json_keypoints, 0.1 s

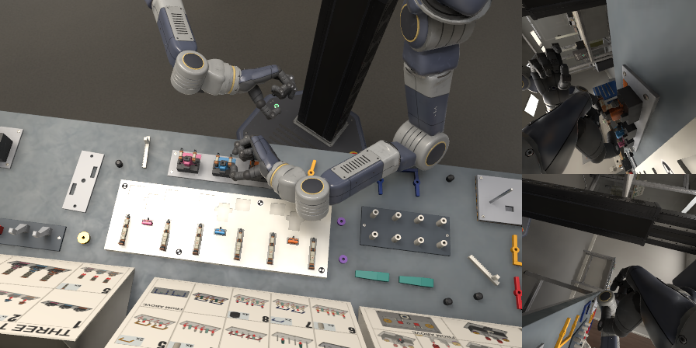R 247 36 93, 1 88 -47, -100 3 4, 19, tips 16 23 107, 17 71 108, 6 44 74, -10 40 66, -21 39 60. L 414 -1 48, 48 -76 -45, 86 51 5, 15, tips 17 -25 107, 17 -66 109, 6 -45 63, -10 -43 56, -22 -42 51. Base. Camera 705 274 1006, -30 -19 -93, -60 80 2
{"right": {"points": [245.7, -69.4, 150.0, 266.2, 35.6, 92.3, 227.3, 36.9, 94.0], "thumb": [16.4, 23.2, 106.8], "index": [16.8, 70.5, 107.7], "middle": [6.3, 43.9, 73.9], "ring": [-9.6, 40.1, 65.6], "little": [-21.0, 38.7, 59.8]}, "left": {"points": [356.3, 90.2, 102.0, 428.6, 8.4, 49.1, 398.5, -9.6, 47.3], "thumb": [16.8, -25.5, 107.1], "index": [17.4, -66.4, 108.9], "middle": [6.3, -44.7, 63.0], "ring": [-9.9, -43.2, 56.1], "little": [-21.9, -42.1, 51.1]}, "base": [0.0, 0.0, 0.000]}

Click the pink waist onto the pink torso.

{"right": {"points": [245.8, -69.4, 150.1, 266.5, 35.5, 92.3, 227.1, 36.8, 94.0], "thumb": [16.0, 23.6, 107.1], "index": [16.6, 70.6, 107.6], "middle": [6.3, 43.9, 73.2], "ring": [-9.7, 40.8, 64.8], "little": [-20.7, 38.8, 59.9]}, "left": {"points": [356.3, 90.2, 102.1, 430.6, 9.6, 49.3, 396.4, -10.8, 47.3], "thumb": [16.6, -22.3, 107.2], "index": [16.9, -71.0, 108.4], "middle": [6.3, -44.2, 68.6], "ring": [-9.9, -42.2, 60.6], "little": [-21.4, -41.0, 55.1]}}
